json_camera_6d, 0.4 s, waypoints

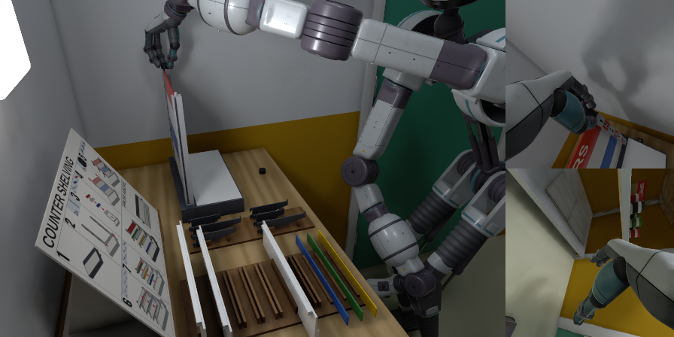R 463 485 1527, 1 32 95, -100 -1 1, 119, tips 21 -14 152, 30 130 154, 6 130 154. L -281 -342 1227, -3 85 53, 89 27 -37, 18, tips 21 -39 153, 34 -76 154, 9 -77 154. Base. Camera 1534, -3 -88 -48
{"right": {"position": [0.463, 0.485, 1.527], "rotation": [-0.013, 0.948, -0.317, -1.000, -0.009, 0.014], "gripper": 0.119, "thumb": [0.021, -0.014, 0.152], "index": [0.030, 0.130, 0.154], "middle": [0.006, 0.130, 0.154]}, "left": {"position": [-0.281, -0.342, 1.227], "rotation": [0.459, -0.460, 0.760, 0.888, 0.270, -0.373], "gripper": 0.018, "thumb": [0.021, -0.039, 0.153], "index": [0.034, -0.076, 0.154], "middle": [0.009, -0.077, 0.154]}, "base": [0.000, 0.000, 0.000]}

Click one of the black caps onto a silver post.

{"right": {"position": [0.463, 0.485, 1.527], "rotation": [-0.013, 0.948, -0.317, -1.000, -0.009, 0.014], "gripper": 0.119, "thumb": [0.021, -0.014, 0.152], "index": [0.030, 0.130, 0.154], "middle": [0.006, 0.130, 0.155]}, "left": {"position": [-0.282, -0.344, 1.226], "rotation": [0.459, -0.461, 0.760, 0.888, 0.270, -0.373], "gripper": 0.020, "thumb": [0.021, -0.037, 0.153], "index": [0.034, -0.077, 0.154], "middle": [0.009, -0.078, 0.154]}, "base": [0.000, 0.000, 0.000]}
